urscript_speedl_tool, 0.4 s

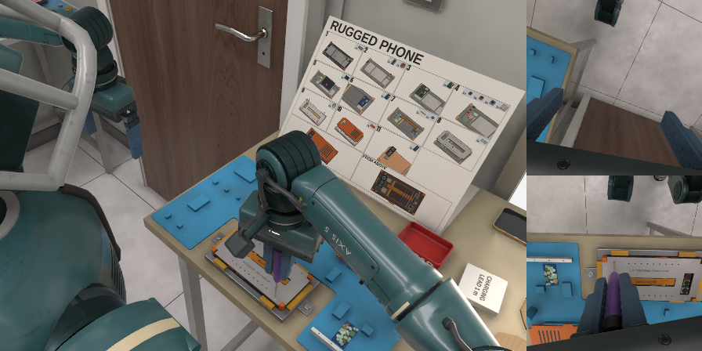R 40 544 388, 0 100 0, -88 0 47, 14. L -263 513 644, -1 100 1, -84 -1 54, 110. Base. Camera 1495, 2 68 73, 100 -3 0

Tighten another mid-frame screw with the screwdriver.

speedl(in_tool([0.000, -0.002, 0.017, 0.02, 0.00, 0.39]), a=5) # right
rq_move(255) # right
speedl(in_tool([0.000, 0.000, 0.000, 0.00, 0.00, 0.00]), a=5) # left
rq_move(0) # left
set_base([0.000, 0.000, 0.000])
